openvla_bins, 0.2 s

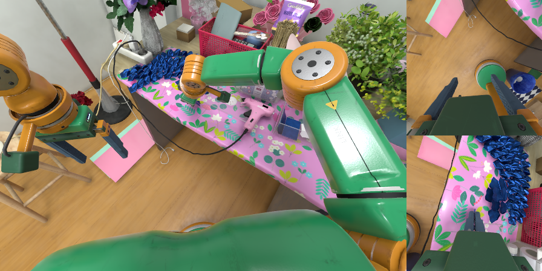R -36 -120 571, -9 3 100, 43 -90 7, 2. L -223 44 375, 0 53 85, 99 -12 7, 80. Camera 453, 0 -52 -85

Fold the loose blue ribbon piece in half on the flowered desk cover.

129 127 130 150 138 121 0 128 128 128 128 128 128 255
